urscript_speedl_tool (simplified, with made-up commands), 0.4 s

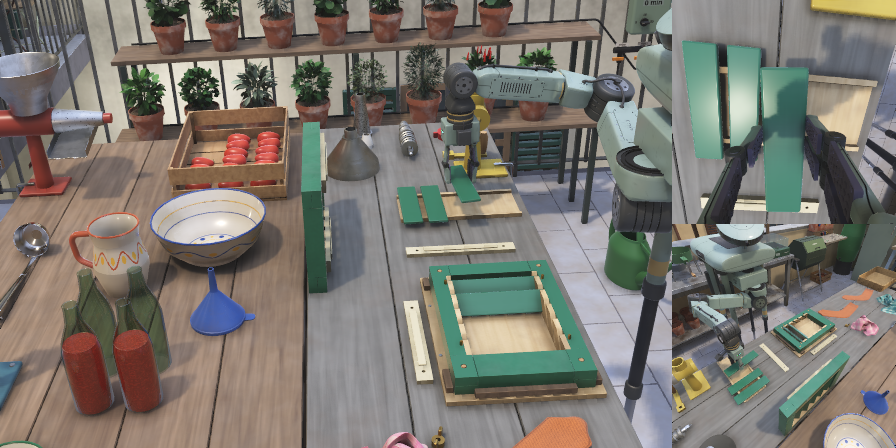R 265 892 1775, 3 100 1, 99 -3 11, 47. Base. Camera 1848, -2 50 87, 100 5 0

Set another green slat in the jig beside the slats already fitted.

speedl(in_tool([-0.200, -0.025, -0.033, -0.23, 0.05, -0.63]), a=5)
rq_move(177)
set_base([0.000, 0.000, 0.000])
